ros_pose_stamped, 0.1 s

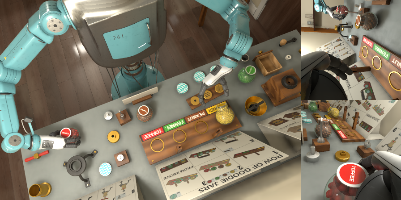R 387 -404 909, -33 35 -88, 70 71 2, 76, tips 15 3 125, 21 93 126, 4 94 125. L 509 220 1043, 64 -3 -77, 5 100 0, 85, tips 16 3 124, 21 -97 125, 4 -97 126. Base. Camera 714 -87 1853, -34 8 -94, 37 93 -6
right_pose: {position: {x: 0.3870, y: -0.4045, z: 0.9086}, orientation: {x: -0.365, y: -0.897, z: -0.102, w: 0.226}}
right_gripper: {position: 0.0756}
right_thumb: {thumb_x: 0.0151, thumb_y: 0.0027, thumb_z: 0.1245}
right_index: {index_x: 0.0210, index_y: 0.0928, index_z: 0.1258}
right_middle: {middle_x: 0.0036, middle_y: 0.0937, middle_z: 0.1253}
left_pose: {position: {x: 0.5086, y: 0.2203, z: 1.0425}, orientation: {x: 0.022, y: 0.939, z: -0.009, w: 0.343}}
left_gripper: {position: 0.0853}
left_thumb: {thumb_x: 0.0156, thumb_y: 0.0032, thumb_z: 0.1245}
left_index: {index_x: 0.0214, index_y: -0.0967, index_z: 0.1254}
left_middle: {middle_x: 0.0039, middle_y: -0.0973, middle_z: 0.1255}
base: {forward: 0.0000, left: 0.0000, turn_left: 0.000}

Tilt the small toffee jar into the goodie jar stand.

right_pose: {position: {x: 0.4112, y: -0.3569, z: 0.9307}, orientation: {x: -0.334, y: -0.921, z: -0.114, w: 0.167}}
right_gripper: {position: 0.0606}
right_thumb: {thumb_x: 0.0163, thumb_y: 0.0247, thumb_z: 0.1241}
right_index: {index_x: 0.0204, index_y: 0.0790, index_z: 0.1265}
right_middle: {middle_x: 0.0042, middle_y: 0.0859, middle_z: 0.1252}
left_pose: {position: {x: 0.5090, y: 0.2204, z: 1.0422}, orientation: {x: 0.022, y: 0.939, z: -0.009, w: 0.343}}
left_thumb: {thumb_x: 0.0157, thumb_y: 0.0028, thumb_z: 0.1245}
left_index: {index_x: 0.0214, index_y: -0.0963, index_z: 0.1254}
left_middle: {middle_x: 0.0040, middle_y: -0.0967, middle_z: 0.1255}
base: {forward: -0.0001, left: 0.0001, turn_left: 0.000}
